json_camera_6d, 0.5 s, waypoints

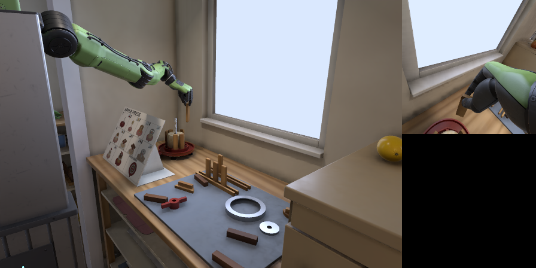R -70 -159 1387, 15 85 51, 93 5 -36, 0, tips 16 36 124, 17 56 125, 7 45 63, -10 43 56. Camera 529, 0 -96 -28
{"arm": {"position": [-0.070, -0.159, 1.387], "rotation": [0.331, -0.528, 0.782, 0.931, 0.049, -0.361], "gripper": 0.000, "thumb": [0.016, 0.036, 0.124], "index": [0.017, 0.056, 0.125], "middle": [0.007, 0.045, 0.063], "ring": [-0.010, 0.043, 0.056]}}

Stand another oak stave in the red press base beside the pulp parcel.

{"arm": {"position": [-0.070, -0.114, 1.400], "rotation": [0.330, -0.528, 0.782, 0.931, 0.048, -0.361], "gripper": 0.000, "thumb": [0.016, 0.047, 0.120], "index": [0.018, 0.044, 0.122], "middle": [0.007, 0.045, 0.063], "ring": [-0.010, 0.043, 0.056]}}
